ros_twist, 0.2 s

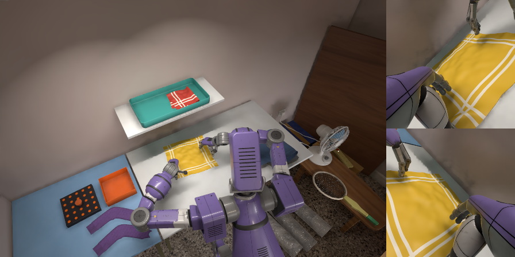R 577 41 61, 2 2 -100, 82 57 3, 85, tips 15 -3 124, 21 97 125, 4 97 125, -13 98 122. L 505 267 31, 6 -1 -100, -97 24 -6, 85, tips 15 3 124, 21 -97 125, 4 -97 125, -12 -98 122. Base. Camera -324 347 1329, 65 -16 -74, -27 -96 -3

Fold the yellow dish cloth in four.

right_twist: {linear: {x: 0.001, y: -0.010, z: 0.004}, angular: {x: -0.03, y: 0.06, z: -0.33}}
right_gripper: {position: 0.085}
right_thumb: {thumb_x: 0.000, thumb_y: 0.000, thumb_z: 0.000}
right_index: {index_x: 0.000, index_y: 0.000, index_z: 0.000}
right_middle: {middle_x: 0.000, middle_y: 0.000, middle_z: 0.000}
right_ring: {ring_x: 0.000, ring_y: 0.000, ring_z: 0.000}
left_twist: {linear: {x: 0.000, y: 0.000, z: 0.018}, angular: {x: 0.01, y: 0.03, z: 0.02}}
left_gripper: {position: 0.086}
left_thumb: {thumb_x: 0.000, thumb_y: 0.000, thumb_z: 0.000}
left_index: {index_x: 0.000, index_y: 0.000, index_z: 0.000}
left_middle: {middle_x: 0.000, middle_y: 0.000, middle_z: 0.000}
left_ring: {ring_x: 0.000, ring_y: 0.000, ring_z: 0.000}
cmd_vel: {linear: {x: 0.000, y: 0.000}, angular: {z: 0.00}}
